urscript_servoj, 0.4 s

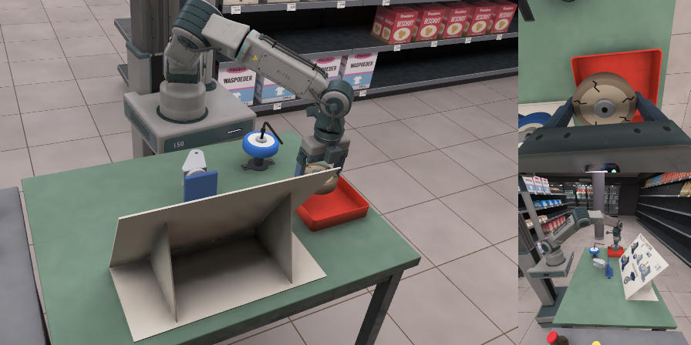R joints -154 -50 -119 86 -45 72 47, 618 94 83, -2 -1 -100, 11 99 -1, 99. Torso joints 439. Base. Camera 1297 -613 773, -64 50 -58, 55 83 10
servoj([-2.6810, -0.8785, -2.0804, 1.5012, -0.7910, 1.2535, 0.8264])
rq_move(25)
set_torso([0.439])
set_base([0.000, 0.000, 0.0000])

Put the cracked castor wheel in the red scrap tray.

servoj([-2.7190, -0.9455, -2.0470, 1.4587, -0.8585, 1.2748, 0.8693])
rq_move(48)
set_base([0.000, 0.000, -0.0003])
